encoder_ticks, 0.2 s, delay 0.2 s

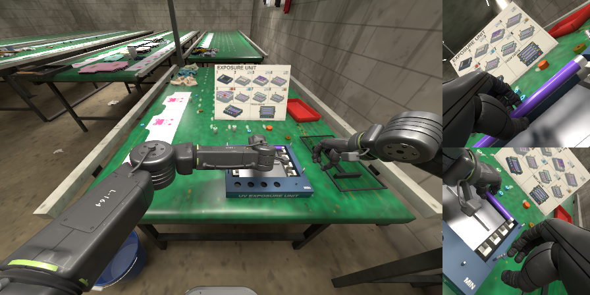R joints 133 85 -121 132 76 -68 42, 433 -300 139, 0 0 -100, 99 13 0, 18, tips 13 24 104, 20 54 105, 5 55 105, -9 34 56, -18 33 50. L joints 81 -4 -97 77 18 -73 93, 602 -159 47, 43 -9 -90, -89 8 -44, 9, tips 14 -31 104, 18 -53 104, 3 -52 103, -8 -34 56, -18 -33 50. Torso joints 596. Base. Head 0 42. Camera 137 -2 473, 74 0 -67, 0 -100 0
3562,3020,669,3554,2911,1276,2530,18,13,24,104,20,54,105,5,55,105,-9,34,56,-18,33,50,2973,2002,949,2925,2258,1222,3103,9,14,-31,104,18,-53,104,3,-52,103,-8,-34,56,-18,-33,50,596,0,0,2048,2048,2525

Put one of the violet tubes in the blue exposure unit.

3563,3020,670,3554,2913,1276,2530,18,12,24,104,20,54,105,5,55,105,-9,34,56,-18,33,50,2940,2000,963,2915,2226,1223,3093,0,15,-49,96,18,-44,101,3,-45,100,-8,-34,55,-17,-32,50,595,0,0,2048,2047,2525
